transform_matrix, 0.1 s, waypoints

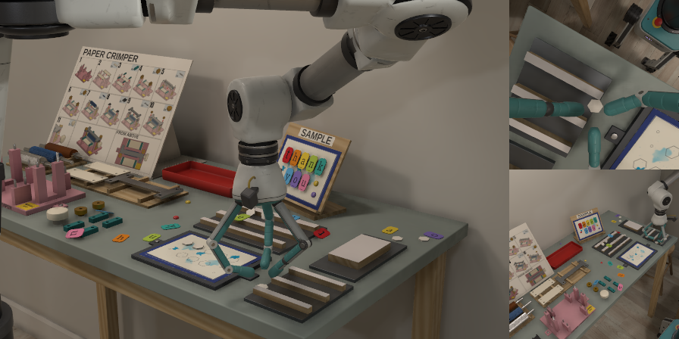R 407 -163 10, 0 -5 -100, -3 100 -5, 27, tips 0 -19 168, 17 10 168, -17 10 167. Base. Camera -344 -830 510, 71 64 -29, 67 -74 0
matrix: -0.999 -0.032 -0.001 0.407 -0.032 0.998 -0.048 -0.163 0.003 -0.048 -0.999 0.010; gripper: 0.027; thumb: 0.000 -0.019 0.168; index: 0.017 0.010 0.168; middle: -0.017 0.010 0.167
base: 0.000 0.000 0.000

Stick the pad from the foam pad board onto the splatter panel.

matrix: -1.000 0.023 0.000 0.407 0.023 0.999 -0.043 -0.164 -0.001 -0.043 -0.999 -0.012; thumb: 0.000 -0.020 0.168; middle: -0.018 0.010 0.167
